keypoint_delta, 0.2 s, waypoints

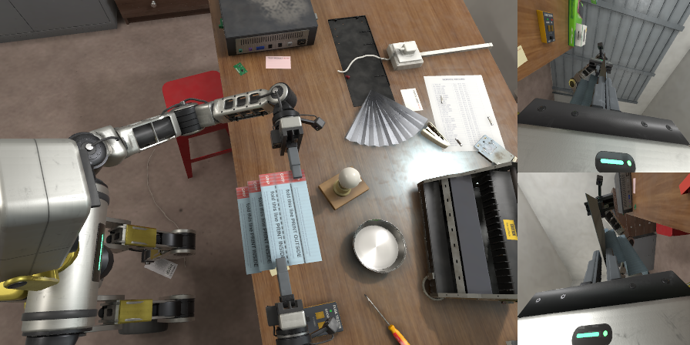R 53 730 77, -15 0 99, 0 100 0, 10. L 93 730 280, 14 0 -99, 0 -100 0, 0. Camera 1001, 1 93 36, 100 -1 0

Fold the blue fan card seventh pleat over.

R500500500502500500501500500 L500500500
